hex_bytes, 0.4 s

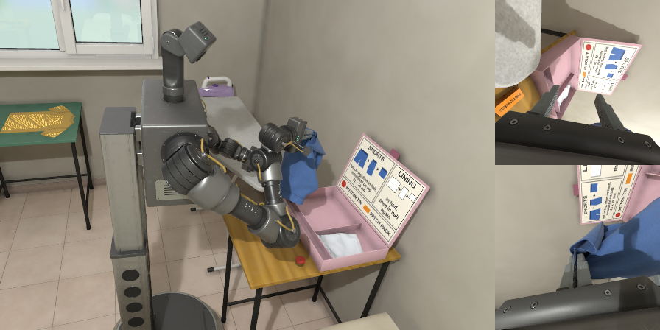R 266 555 1130, 66 23 71, -16 97 -17, 4. L 183 865 1374, 93 32 -16, 31 -95 -5, 67. Base. Camera 1049, 5 53 85, 100 -9 0

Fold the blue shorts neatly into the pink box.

89F5C88709917C87F9F8980B7F88026C678682962F800800800
